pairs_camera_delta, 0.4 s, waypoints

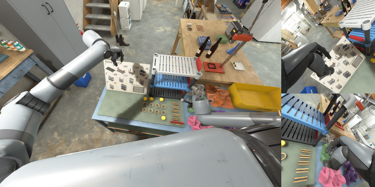R 360 82 706, 1 51 86, 59 -70 41, 25, tips 17 26 123, 25 68 125, 6 68 125, -13 40 67. L -150 -213 647, 0 50 86, -46 77 -45, 19, tips 17 -22 124, 26 -71 125, 6 -44 75, -13 -40 66. Base. Head -10 59. Camera 856, 0 -52 -86

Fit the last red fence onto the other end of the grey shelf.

R: position x=-62 y=+137 z=+50 rotation rx=-0.4 ry=-15.5 rz=-23.7 grip=-1 thumb thumb_x=+0 thumb_y=+0 thumb_z=+0 index index_x=+0 index_y=+0 index_z=+0 middle middle_x=+0 middle_y=+0 middle_z=+0 ring ring_x=+0 ring_y=+0 ring_z=+0 | L: position x=+0 y=+0 z=+0 grip=+1 thumb thumb_x=+0 thumb_y=+0 thumb_z=+0 index index_x=+0 index_y=+0 index_z=+0 middle middle_x=+0 middle_y=+0 middle_z=+0 ring ring_x=+0 ring_y=+0 ring_z=+0 | base forward=+0 left=+0 turn_left=+0.0 | head pan=+0.2 tilt=-0.1
